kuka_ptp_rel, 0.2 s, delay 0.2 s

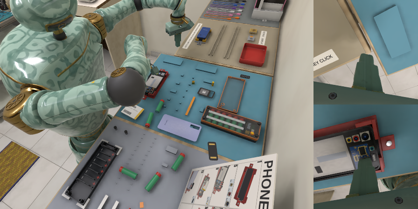R joints 122 -3 -100 108 129 -88 -30, 353 78 29, -1 1 -100, -29 -96 -1, 0. L joints 102 68 -76 110 137 -127 -150, 485 358 70, 0 1 -100, -83 -56 -1, 0. Torso joints 197. Base. Camera 560 -485 610, -17 61 -77, 98 16 -9

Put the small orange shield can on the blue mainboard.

R: PTP_REL {A1 1.77, A2 6.72, A3 -0.39, A4 4.56, A5 1.36, A6 -0.22, A7 1.66}
R: GRIP(21.0)
L: PTP_REL {A1 -0.10, A2 -0.08, A3 0.00, A4 -0.17, A5 -0.10, A6 0.05, A7 -0.14}
